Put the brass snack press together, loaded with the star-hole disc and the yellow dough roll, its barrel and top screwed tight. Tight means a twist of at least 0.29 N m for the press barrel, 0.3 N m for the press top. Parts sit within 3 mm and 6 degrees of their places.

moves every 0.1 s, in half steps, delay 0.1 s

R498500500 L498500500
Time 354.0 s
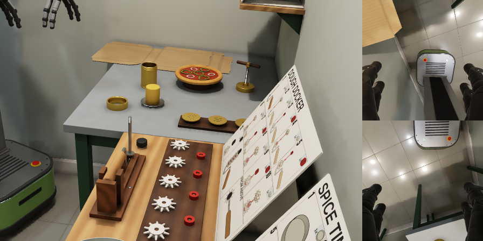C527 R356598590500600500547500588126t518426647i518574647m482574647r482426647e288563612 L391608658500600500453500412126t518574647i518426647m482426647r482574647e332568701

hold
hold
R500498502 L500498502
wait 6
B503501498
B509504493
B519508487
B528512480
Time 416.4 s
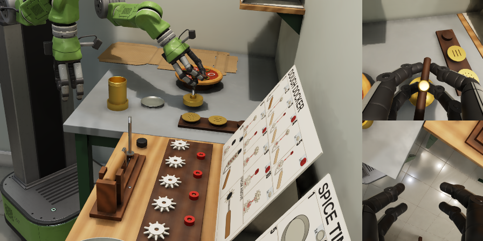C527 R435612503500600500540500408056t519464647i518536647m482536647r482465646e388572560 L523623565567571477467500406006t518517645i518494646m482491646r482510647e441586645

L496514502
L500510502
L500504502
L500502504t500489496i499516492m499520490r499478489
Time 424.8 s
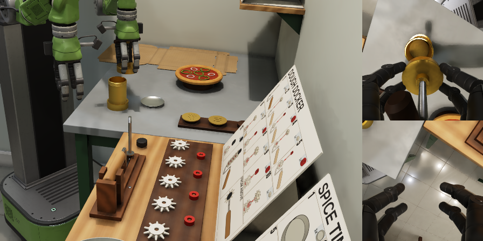C527 R435612503500600500540500408056t519464647i518536647m482536647r482465646e388571560 L465615563500600500458500591051t519533646i518466646m482466646r482535646e441580631

L478496502500396500500
L486498501500414502500
L494498501500450502500
Li501525494m501525493r501474493
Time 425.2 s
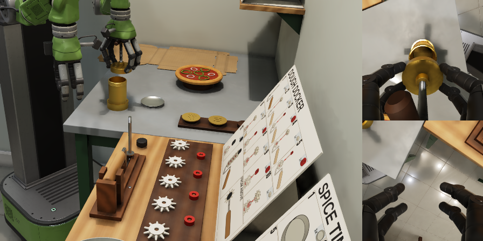C527 R435612503500600500540500408056t519464647i518536647m482536647r482465646e388571560 L461615563500600500409500543051t519533646i518466646m482466646r482535646e439580632

hold
Li501524494m501525493r501474493
Li501524494m501525493r501474493
Li501524494m501525493r501474493
L498498502i501524494m501525493r501474493
L493498491i501524494m501525493r501474493
L488498481i501524494m501525493r501474493
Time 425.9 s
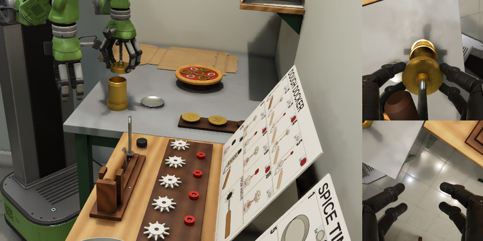C527 R435612503500600500540500408056t519464647i518536647m482536647r482465646e388571560 L461615563500600500408500540051t519533646i518466646m482466646r482535646e439580632

L488504479i501524494m501525493r501474493
L491512485i501524494m501525493r501474493
L495520493i501524494m501525493r501474493
L498526500i501524494m501525493r501474493
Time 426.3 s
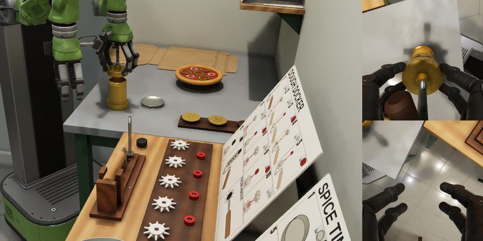C527 R435612503500600500540500408056t519464647i518536647m482536647r482465646e388571560 L459616559500600500408500540051t519533646i518466646m482466646r482535646e439581628

L500526502i501524494m501525493r501474493
L500526504i502524494m502525493r502474493
L500518504i502524494m502525493r502474493
L500512502i502524494m502525493r502474493
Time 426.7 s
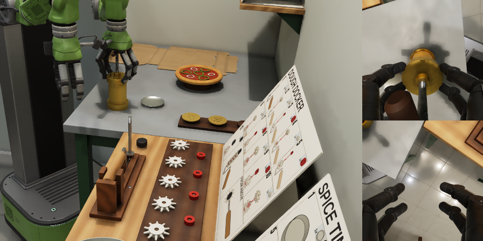C527 R435612503500600500540500408056t519464647i518536647m482536647r482465646e387571560 L459623558500600500408500540051t519533646i518466646m482466646r482535646e439584629

Li502524494m502525493r502474493
Li502524494m502525493r502474493
Li502524494m502525493r502475493
Li502524494m502525493r502474493
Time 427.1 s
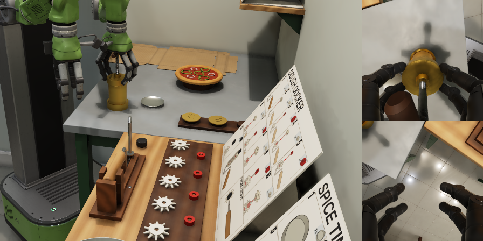C527 R435612503500600500540500408056t519464647i518536647m482536647r482465646e388571560 L459623558500600500408500540051t519533646i518466646m482466646r482535646e439584629

L498508504500504500500i502524494m502525493r502474493
L500510504500530500500i502524494m502525493r502474493
L500510504500560500500i502524494m502525493r502474494
L499510506500590500500i502524494m502525493r502474493
L499512506502610500500i502524494m502525493r502474493
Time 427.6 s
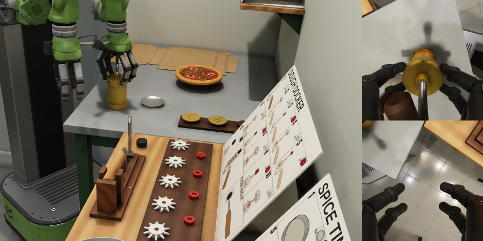C527 R435612503500600500540500408056t519464647i518536647m482536647r482465646e388571560 L459623558500600499419500558051t519533646i518467646m482466646r482535646e439584629

L500512504502618500500i502524494m502525493r502474493
L500512504500620500500i502524494m502525493r502474493
L500512504500620500500i502524494m502525493r502473493
L500512504500620500500i502524494m502525494r502473494
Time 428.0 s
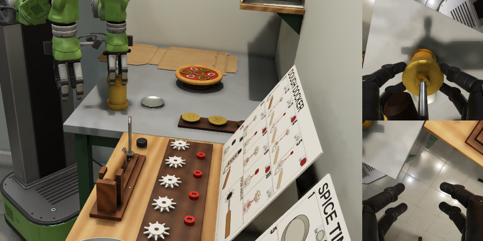C527 R435612503500600500540500408056t519464647i518536647m482536647r482465646e388571560 L459623558500600499488501599051t519533646i518467646m482466646r482535646e439582630

L500512504502620500500i502524494m502525494r502473494
L500512502502618500500i502524494m502525493r502473493
L500512502500620500500i502524494m502525493r502473493
L500512504500620500500i502524494m502525493r502473493
